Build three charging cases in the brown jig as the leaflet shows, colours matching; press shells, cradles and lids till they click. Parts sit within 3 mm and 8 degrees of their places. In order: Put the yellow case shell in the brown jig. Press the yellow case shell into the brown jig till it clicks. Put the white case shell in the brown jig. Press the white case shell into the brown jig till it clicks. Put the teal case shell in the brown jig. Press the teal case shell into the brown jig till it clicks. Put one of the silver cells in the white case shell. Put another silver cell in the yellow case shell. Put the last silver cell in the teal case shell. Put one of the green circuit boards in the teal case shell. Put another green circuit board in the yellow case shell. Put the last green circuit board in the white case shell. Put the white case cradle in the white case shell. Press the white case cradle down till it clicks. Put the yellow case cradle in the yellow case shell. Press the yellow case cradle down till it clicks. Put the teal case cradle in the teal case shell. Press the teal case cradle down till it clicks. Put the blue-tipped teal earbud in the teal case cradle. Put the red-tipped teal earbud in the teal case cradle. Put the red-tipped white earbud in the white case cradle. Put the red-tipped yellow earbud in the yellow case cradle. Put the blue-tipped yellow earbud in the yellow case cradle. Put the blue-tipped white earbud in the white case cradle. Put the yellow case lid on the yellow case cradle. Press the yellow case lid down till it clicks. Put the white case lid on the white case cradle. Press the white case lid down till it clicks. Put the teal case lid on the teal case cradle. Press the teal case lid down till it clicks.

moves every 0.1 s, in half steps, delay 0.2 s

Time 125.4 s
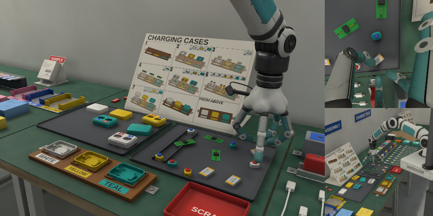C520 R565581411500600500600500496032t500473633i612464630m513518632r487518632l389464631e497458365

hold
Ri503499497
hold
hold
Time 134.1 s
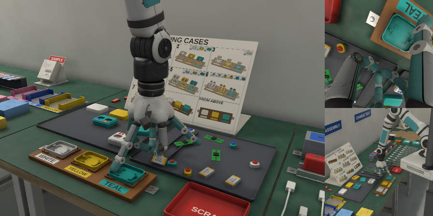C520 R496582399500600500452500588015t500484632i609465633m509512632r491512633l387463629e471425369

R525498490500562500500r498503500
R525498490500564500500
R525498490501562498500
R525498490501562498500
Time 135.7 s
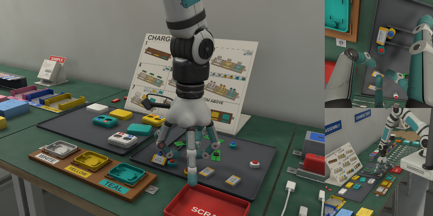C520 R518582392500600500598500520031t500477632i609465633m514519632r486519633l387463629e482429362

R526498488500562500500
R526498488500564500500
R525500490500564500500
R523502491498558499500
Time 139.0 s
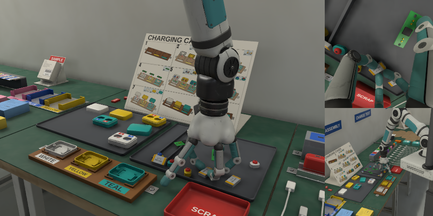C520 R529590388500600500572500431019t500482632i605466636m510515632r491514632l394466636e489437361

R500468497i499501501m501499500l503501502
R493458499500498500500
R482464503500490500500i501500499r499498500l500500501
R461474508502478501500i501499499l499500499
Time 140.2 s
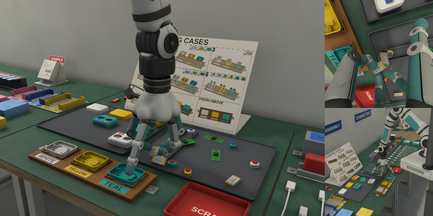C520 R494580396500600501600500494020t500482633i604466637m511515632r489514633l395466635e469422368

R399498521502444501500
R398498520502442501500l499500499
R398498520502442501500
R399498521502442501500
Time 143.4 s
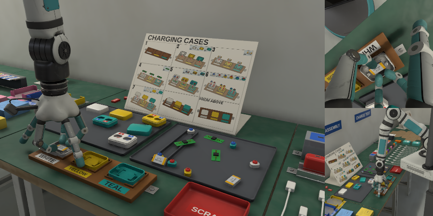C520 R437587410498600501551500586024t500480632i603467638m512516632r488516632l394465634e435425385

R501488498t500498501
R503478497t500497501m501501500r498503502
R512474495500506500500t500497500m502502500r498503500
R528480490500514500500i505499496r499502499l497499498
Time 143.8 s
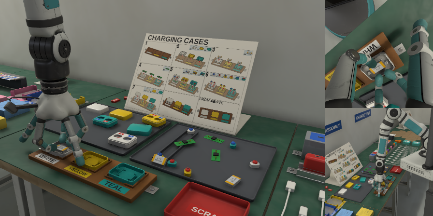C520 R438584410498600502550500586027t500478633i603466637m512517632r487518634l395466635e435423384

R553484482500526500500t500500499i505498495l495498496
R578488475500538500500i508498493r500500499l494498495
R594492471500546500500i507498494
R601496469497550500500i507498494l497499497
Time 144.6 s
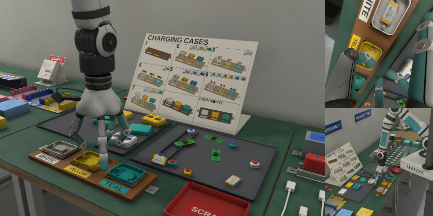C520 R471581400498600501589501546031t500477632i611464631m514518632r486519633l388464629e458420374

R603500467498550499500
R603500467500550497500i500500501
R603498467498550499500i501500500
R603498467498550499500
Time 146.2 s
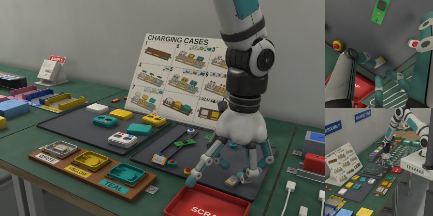C520 R542584379500600500573500432031t500477632i612464629m514518632r486519633l388464629e493436353

hold
Ri500500501
hold
R499498502
Ri501500499
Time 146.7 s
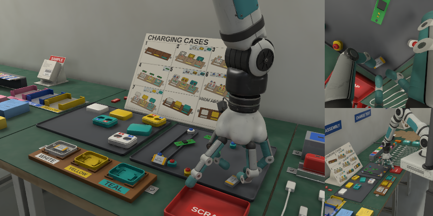C520 R542584379500600500573500432031t500477632i612463630m514518632r486519633l388464629e493436353

R498498499
hold
Ri502499498
R500504497
R498512496
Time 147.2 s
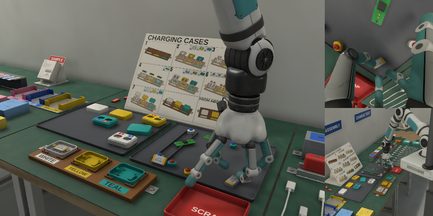C520 R542584380500600500573500432031t500477632i611464631m514518632r486519633l388464629e493436353

R497518495
R497520497
R498518499
R500510500
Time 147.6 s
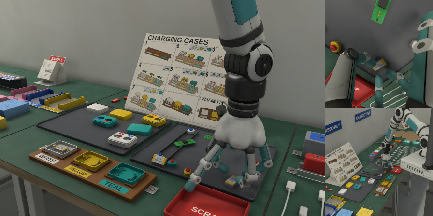C520 R541588379500600500573500432031t500477632i613463629m514518632r486519633l388464629e495438354

R501504498
hold
hold
Rt500501500m499499500r501498500
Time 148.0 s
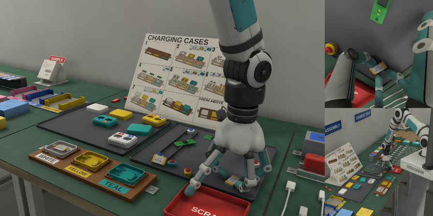C520 R542590379500600500573500432031t500477632i613463629m514518632r486519633l388464629e495440354

Rt500505500m497497500r503496500
Rr503496500
Rt500504500m497496500r503496500
Rt500504500m497496500r503496500
Rt500504500m497496500r503496500
Rt500500499m500499500r500499500
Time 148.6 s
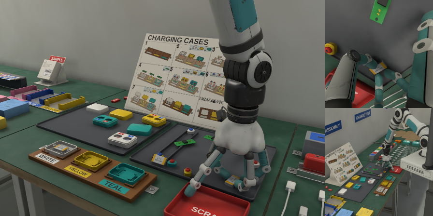C520 R542590379500600500573500432021t500482632i613463629m511515632r489515633l388464629e495440354

R498500499t500502498i498501502m500498498r500498498l502501502
Ri496501503l504501503
Rt500504498i495502504r501497498l505501504
Ri496501504l504501504
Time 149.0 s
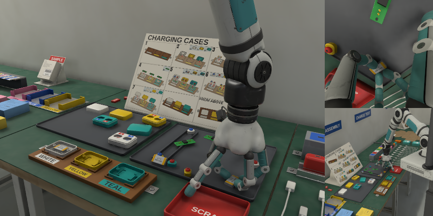C520 R542590379500600500573500432019t500482633i612464630m510514633r490514633l388464630e495440354

Ri494502505l503501503
Rt500503498i494502505m500497499l505502504
R498496499i497501502
R498488499i499500501r500497499l504501503
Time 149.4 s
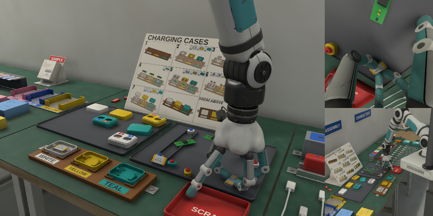C520 R542590379500600500573500432019t500482633i606466635m510514632r491514633l393465634e495440354

R497478497m500498499l501500501
R487468499500494500500
R472462505500482500500t500503499i503499498l499500499
R445466511500466500500i504499496l499500499
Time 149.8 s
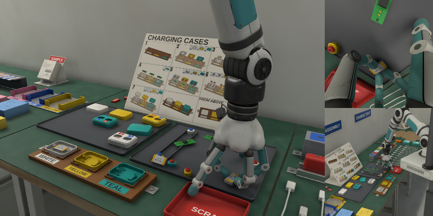C520 R541587379500600500574500432019t500482633i604466637m510514633r491514633l397466637e493436354

R423474515502452501500m501498500
R406484517500442503500l498499499
R399492518500438500500
R396496519500436500500t500503498m500498499
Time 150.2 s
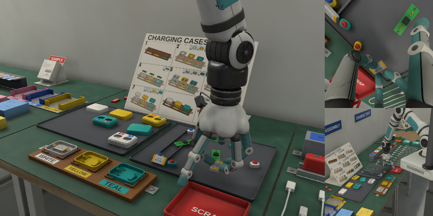C520 R528580382500600500590500456019t500482634i604466637m510514633r490514633l396466636e485428356

R396498519500436500500i505498496l499500499
R396498519499436502500l497499498
R396498519500436503500r500498499
R399498518502436501500
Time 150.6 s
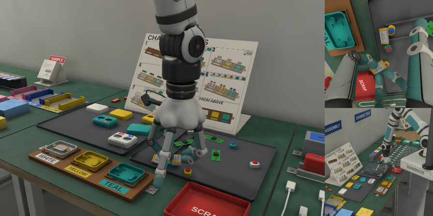C520 R506580387501600500600499503019t500482634i605466636m510514633r490514633l394465635e475422362

R399500518502436501500
R398500517500434503500
R399500518500436500500
R403502517500440500500
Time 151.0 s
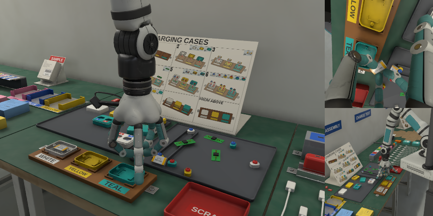C520 R483580391500600500587500550019t500482634i609464633m510514633r490514633l393465634e464420369

R413506515502448501500
R438508510500462503500
R462510504500476503500
R483506501502488501500
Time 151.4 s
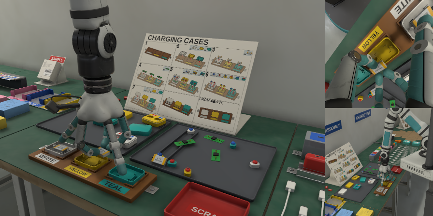C520 R464581396501600500558500581019t500482634i609464633m510514633r490514633l393465634e453420375

hold
hold
hold
hold
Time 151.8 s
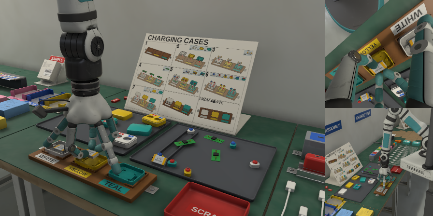C520 R460582396500600500551500586019t500482634i609464633m510514633r490514633l393465634e452420376

hold
R501498498
hold
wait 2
R500506497
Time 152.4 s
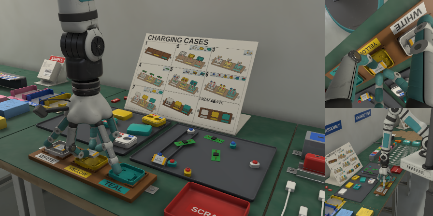C520 R461582396500600500551500586019t500482634i609464633m510514633r490514633l393465634e452420376

R501512498500498500500
R501516498
R500516497
R500512497
R500506497t500502498m500499499
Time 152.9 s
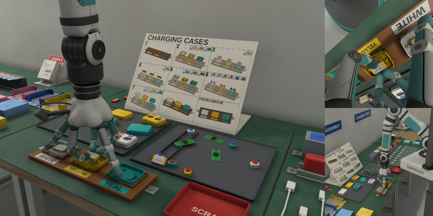C520 R461585396500600500551500586019t500482634i609464633m510514633r490514633l393465634e453423379

Rt500501500m500499500r500499500l499500500
Rt500499500m500501500r500501500
Rr499501500
Rm501502500l498500499
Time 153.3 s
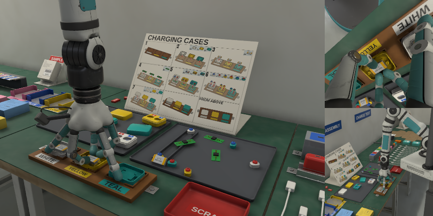C520 R461587396500600500551500586019t500482634i609464633m510514633r491514633l392465634e453424379

Rt500498500r498502500l497499497
Rt500496501m502503501r497503501l501501501
Rm503504501r497504501l503501503
Rt500496501l501500501
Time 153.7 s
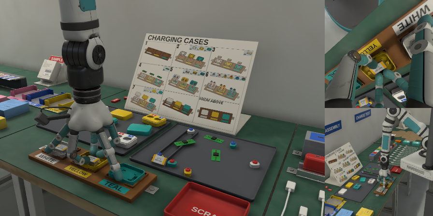C520 R461587396500600500551500586020t500481633i609464633m511515632r490515632l391464632e454424379

Rt500496501r498504502l502501502
Rm502503501l501500501
Rm502503502
Rt500497502m502503502
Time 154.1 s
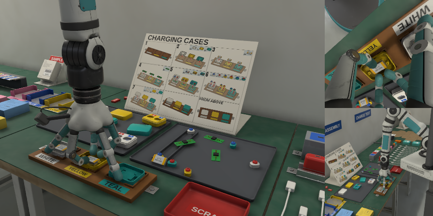C520 R461587396500600500551500586025t500479632i609464633m512517632r489516632l393465634e454424379

R500498500r498504503
R500488500
R501478498t500500501i504499496m500501501r499501501l494499495
R504474498500492500500t500506499m496496500r503495499
R508478497500482500500t500510498m494492499
R518484497500466500500t500506499m497495499r503495499
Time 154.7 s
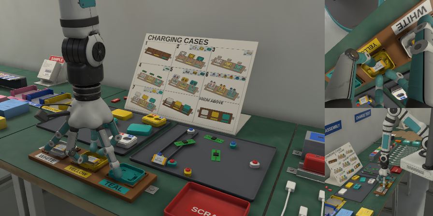C520 R461584396500600500550500587029t500477634i610464632m513518633r487518634l390464632e453421377

R525488498500452500500t500505499m497495499r503495499
R531492498500442500500t500504500m497496500r503496500l499499499
R534496498500436500500t500505497i503499497m497496497r503496497
R535498499500434500500t500514488i500500499m491488489r508489489l502500502
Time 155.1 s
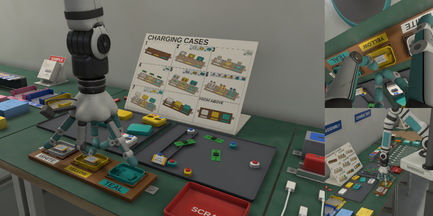C520 R465581396500600500523500597012t500486632i609464632m508511633r492512633l388464630e455419374

R535498499500434500500t500501500i503499497m499499499r501499499l500500499
R534498498500434500500t500504498i502500498m495496496r505495496l502501501
R534498498501434498500t500495505i505498495m500504503r500503503l498500498
R534500498501434498500t500496504
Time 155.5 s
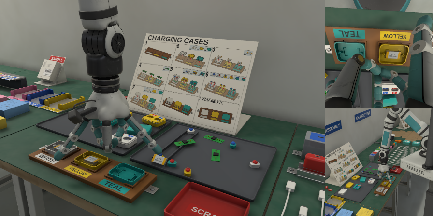C520 R473581396500600500474500597001t500493629i608465634m507506630r493507630l389464631e460420372

R534500498500434500500r500502502
R533504499500438500500i502499498
R530508499500446500500i502500498
R521514497500460500500
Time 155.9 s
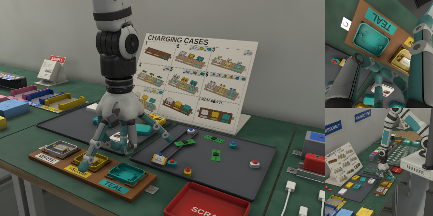C520 R481581397500600500431500573006t500489632i609464633m507509632r493509632l387464629e464422371

R513514498500474500500
R505508497i506498495
R501502498501498498500
hold
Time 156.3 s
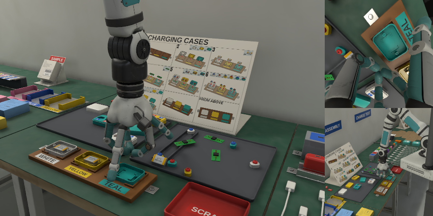C520 R485584397500600499415500552007t500489633i607465635m507509632r493509633l387464629e467424372

hold
R500496497
R500492497500498500500
R501482498500492500500
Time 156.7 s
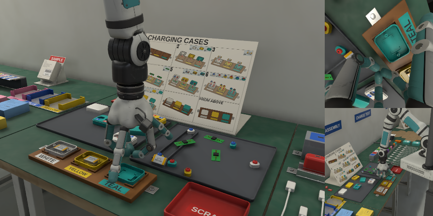C520 R485584397500600500415500552007t500489633i611464631m507509632r493509633l387464629e467424372

R503468500500482500500
R506442502500462500500
R509418505500446500500
R509408505500442500500
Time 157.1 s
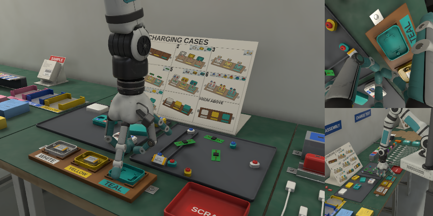C520 R485579397500600500410500543007t500489633i611464631m507509632r493509633l387464629e464419368

R508412507500444500500
R506432505499456502500
R504458501499472502500
R503480500500488500500
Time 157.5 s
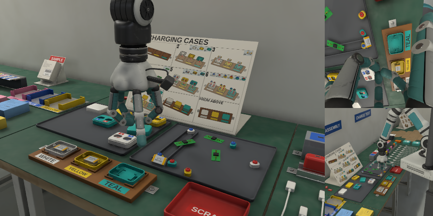C520 R487560399501600500400501502007t500489633i611464631m507509632r493509633l387464629e457408358

hold
hold
hold
hold
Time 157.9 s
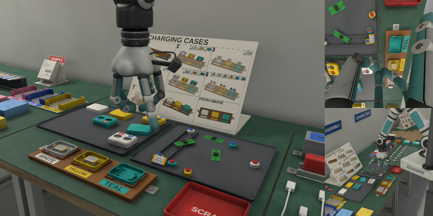C520 R487557399500600500400500494007t500489633i611464631m507509632r493509633l387464629e456407357

R507512498t500498500m501502500r500502500
R514528499t500494500m503504500r498504500
R524550503t500491500m504507500r496507500
R533568505
R539578504
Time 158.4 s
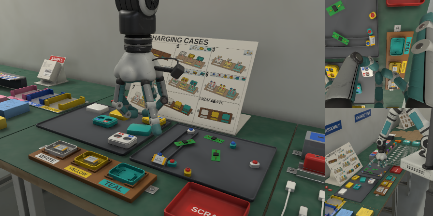C520 R490563400500600500400500494016t500484633i611464631m509513632r491512632l387464629e460411361

R537574506t500499500
R527556502
R517536502
R507516498
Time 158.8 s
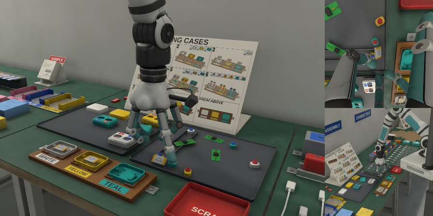C520 R498579401500600499400500494024t500480633i611464631m511516632r489516633l387464629e470424369

hold
R500498497
hold
R500500497
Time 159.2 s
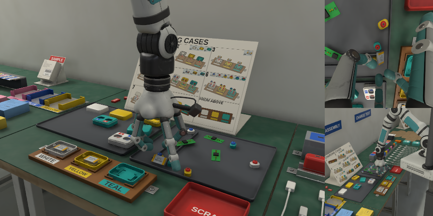C520 R499581401500600500400500494024t500480633i611464631m511516632r489516633l387464629e471426369

R500508497
R500518497
R501522498
R501520498
R500516497
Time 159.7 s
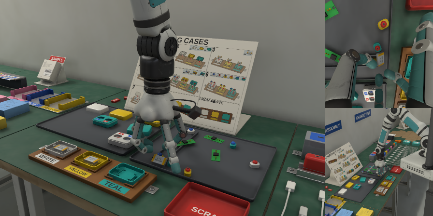C520 R499584401500600500400500494024t500480633i611464631m511516632r489516633l387464629e473428371

R498510496
R497506495
R497504492
R495504490
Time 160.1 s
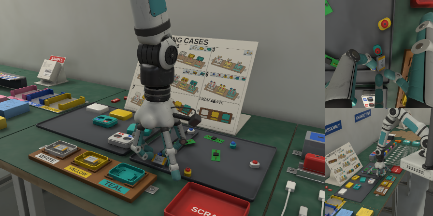C520 R499587401500600500400500494024t500480633i611464631m511516632r489516633l387464629e474430372

R495502490
R497500492
R497498492
R497498492
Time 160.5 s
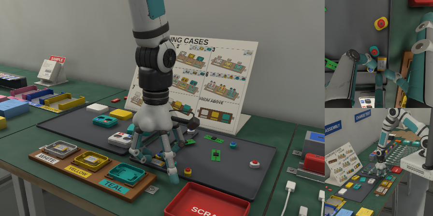C520 R498588400500600500400500494024t500480633i611464631m511516632r489516633l387464629e474431372

hold
R500492497
R500484497t500502500m499499500r501498500
R500482494502508501500t500505500m497496500r503496500
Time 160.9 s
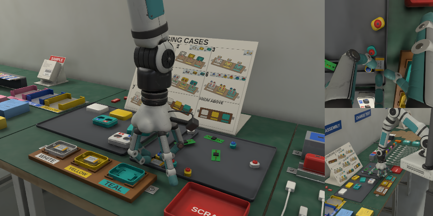C520 R498588399500600500400500494024t500480633i611464631m511516632r489516633l387464629e474430372

R500486494502514501500t500505500r503496500
R501492496500510500500t500505500m497496500r503496500
Rt500505500m497496500r503496500
Rt500503498i501500499m499498498r502497498l501500501
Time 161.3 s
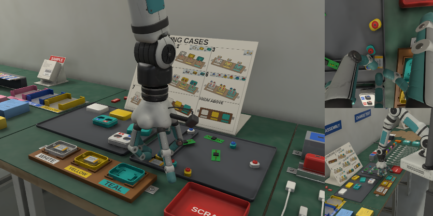C520 R498585398500600500400500500015t500485633i611464631m509513633r491513633l387464629e473428370

Rt500509493i499500501m495492494r505492493l504501504
R500498497500502500500t500501500i502499498m500499500r500499500l500499500
R501504496502506494500t500504498i500500499m497497498r503497498l502500502
R505512494505510488500t500507496i497501502m494494495r506494495l504501504
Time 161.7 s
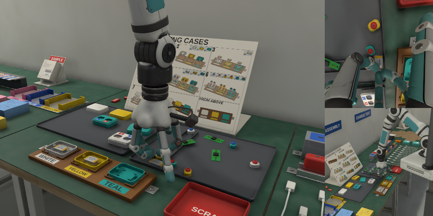C520 R498585398500600500400500501003t500492629i610464632m507508630r493507630l388464630e473428370

R502514494506508490500t500498502i501500499m499501501r501501501l499500499
R501514496t500495504m500502502r500503502
R503510497503500497500i503499497
R501506498
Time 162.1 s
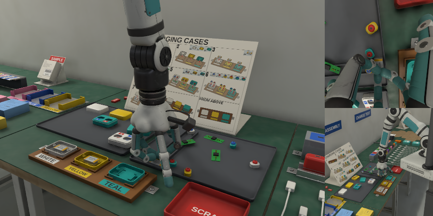C520 R499588398506600503400506506002t500492630i611464631m507507631r493506631l390464631e473429371

R496502499
R493502502
R485500505m499502501
R479500509m499502502
